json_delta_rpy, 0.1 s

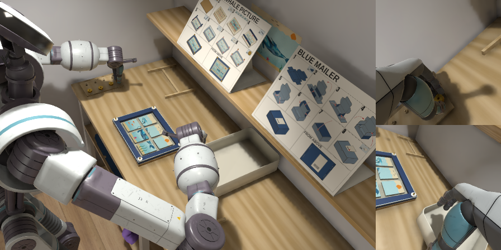R 617 -52 135, 0 1 -100, 82 58 0, 110, tips 22 -7 153, 34 123 155, 9 123 155. L 590 692 37, 0 -1 -100, -24 -97 1, 15, tips 22 -40 153, 33 -75 154, 9 -76 154. Base. Camera -26 -972 1342, 40 61 -68, 86 -51 5

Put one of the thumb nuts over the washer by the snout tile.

{"left": {"position": {"x": 0.1, "y": -0.3, "z": 3.4}, "grip": 0.00}}
